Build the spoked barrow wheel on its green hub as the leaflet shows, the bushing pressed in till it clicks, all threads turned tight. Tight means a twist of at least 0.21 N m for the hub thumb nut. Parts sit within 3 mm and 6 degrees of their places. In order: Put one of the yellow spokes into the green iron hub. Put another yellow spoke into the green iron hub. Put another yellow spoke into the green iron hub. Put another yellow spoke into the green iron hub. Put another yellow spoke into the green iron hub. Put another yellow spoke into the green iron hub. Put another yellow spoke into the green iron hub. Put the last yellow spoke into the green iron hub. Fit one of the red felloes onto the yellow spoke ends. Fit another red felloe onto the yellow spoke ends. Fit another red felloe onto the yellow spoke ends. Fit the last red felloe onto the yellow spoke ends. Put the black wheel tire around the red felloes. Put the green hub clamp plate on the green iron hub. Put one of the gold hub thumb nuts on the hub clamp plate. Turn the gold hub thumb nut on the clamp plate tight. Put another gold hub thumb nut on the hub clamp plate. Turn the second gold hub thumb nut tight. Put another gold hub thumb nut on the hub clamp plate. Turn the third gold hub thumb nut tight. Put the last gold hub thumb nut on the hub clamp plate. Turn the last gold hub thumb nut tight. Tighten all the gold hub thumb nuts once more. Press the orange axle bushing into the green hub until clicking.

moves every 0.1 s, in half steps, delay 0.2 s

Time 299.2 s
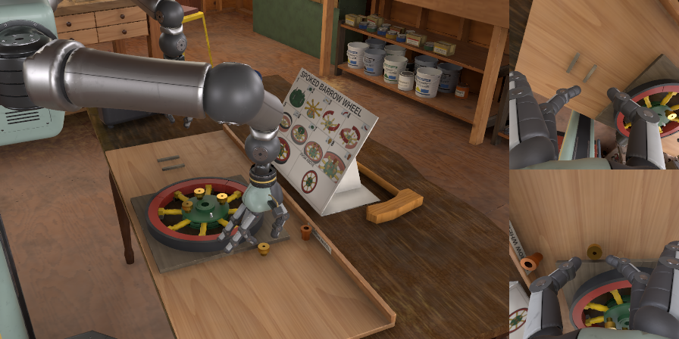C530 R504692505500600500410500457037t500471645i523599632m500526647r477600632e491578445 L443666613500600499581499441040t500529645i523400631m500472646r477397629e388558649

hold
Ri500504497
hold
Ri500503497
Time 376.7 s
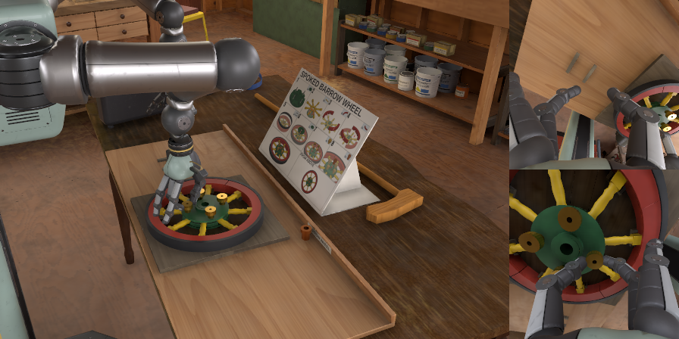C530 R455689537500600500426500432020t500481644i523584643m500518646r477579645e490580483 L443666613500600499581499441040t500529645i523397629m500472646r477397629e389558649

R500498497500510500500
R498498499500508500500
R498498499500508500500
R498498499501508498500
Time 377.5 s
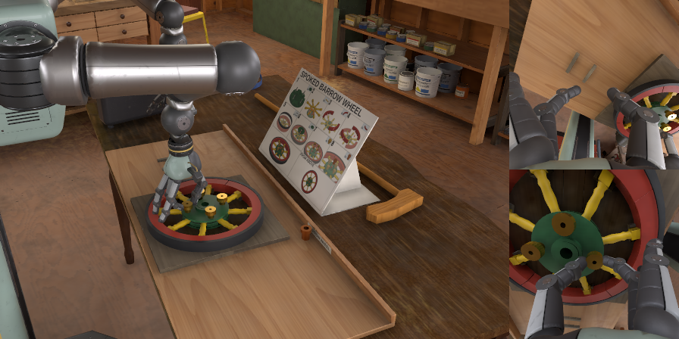C530 R455689537500600500417500444019t500481644i523584643m500518646r477578645e490581483 L443666613500600499581499441040t500529645i523397629m500472646r477397629e389558649

R500498497500496500500
hold
hold
hold
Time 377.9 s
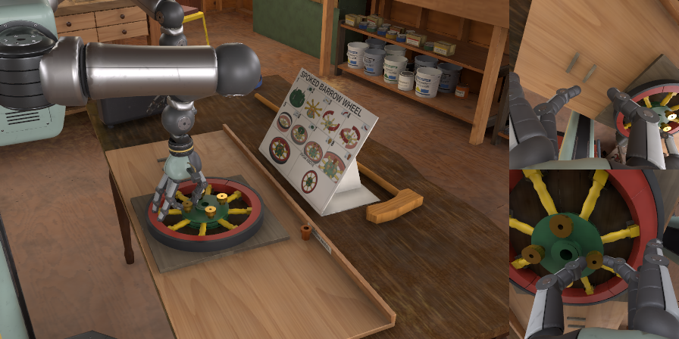C530 R455689537499600500417500444019t500481644i523584643m500518646r477578645e490581482 L443666613500600499581499441040t500529645i523397629m500472646r477397629e389558649

hold
Rt500519492i500504498m500472487
R498496499500498497500t500507498i500501499m500490497
R498496499500496497500t500499500i500499500m500500501
R498496499500494500500i500499501m500501500
R498496496500488500500i500497502
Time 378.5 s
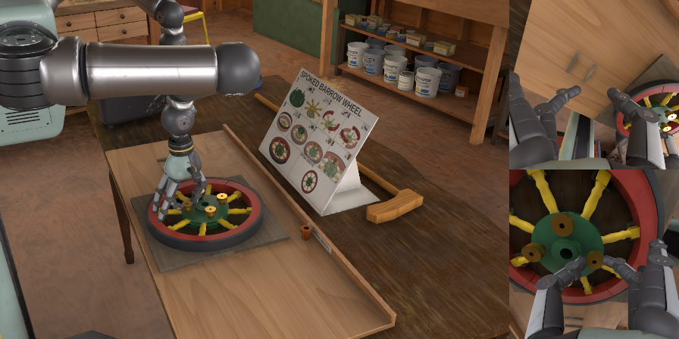C530 R455688537500600500418500443022t500480645i523584643m500520646r477578645e490581483 L444666613500600499581499441040t500529645i523397629m500472646r477397629e389558649

R500498497500482500500t500499499m500500499
R498498499500482500500t500497499i500503498m500502499r500505498
R498498499500486500500t500493500i500510494m500506500r500511494
R498498496500492500500m500506500r500514492
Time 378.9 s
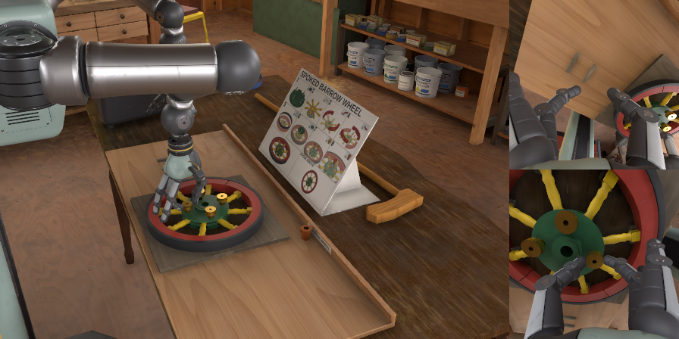C530 R455688537500600500424500434025t500478644i523583644m500521646r477579645e490580483 L443666613500600499581499441040t500529645i523397629m500472646r477397629e389558649

R500500497500496500500i500513491m500504501r500513492
Ri500511491m500501500r500513491
Ri500508494r500511492
Rt500501500i500506494m500499500r500508493
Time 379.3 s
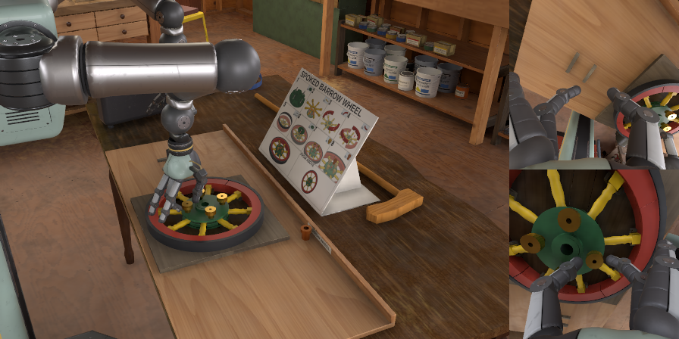C530 R455688537500600500427500431036t500473645i523596635m500527647r477594636e490580483 L443666613500600499581499441040t500529645i523397629m500472646r477397629e389558649

R498500496t500504500m500496500
R499500494
R501500496500502500500t500504500m500496500
Rt500504500m500496500
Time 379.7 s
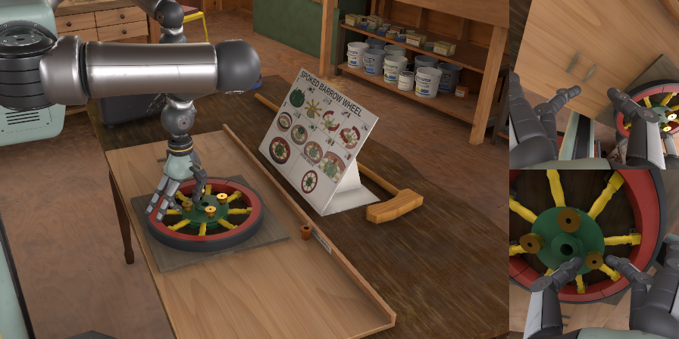C530 R455688536500600500427500431031t500475644i523601630m500524646r477599633e490580483 L443666613500600499581499441040t500529645i523397629m500472646r477397629e389558649

Rt500504500i500501500m500496500
Rt500504500m500496500
Rt500504500m500499500
R497498498500502500500t500503499i500498501m500493498
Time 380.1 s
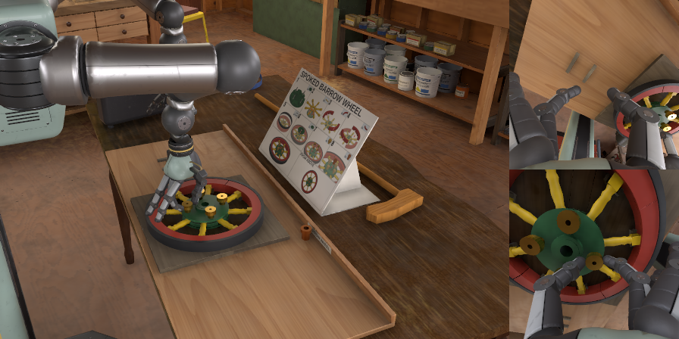C530 R455688536500600500427500432024t500479645i523604628m500520647r477598633e490580483 L443666613500600499581499441040t500529645i523397629m500472646r477397629e389558649

R497498498500506500500t500513495i500496503m500478491r500502499
R498500499502508501500t500522490i500494505m500465482r500499501
R500498497502514501500t500525488i500494505m500464480r500495504
R500498497501518498500t500525488i500494505m500464480r500493505
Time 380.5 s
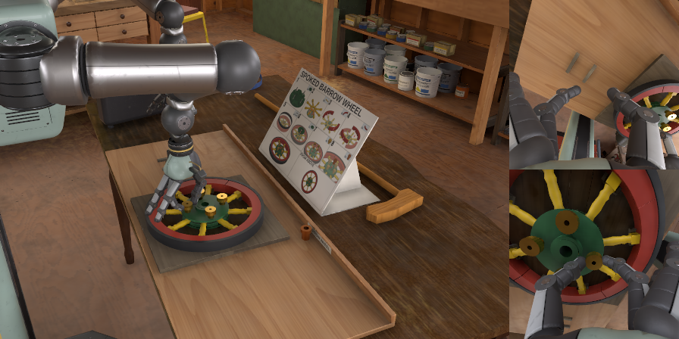C530 R455689536500600500424500435020t500480644i523600631m500518646r477599633e490581483 L444666613500600499581499441040t500529645i523397629m500472646r477397629e389558649

R498498499501518498500i500494505r500493505
R498498499500520500500i500493505
R498498499500520500500i500493504r500494504
R500498497501520498500i500493504r500494504
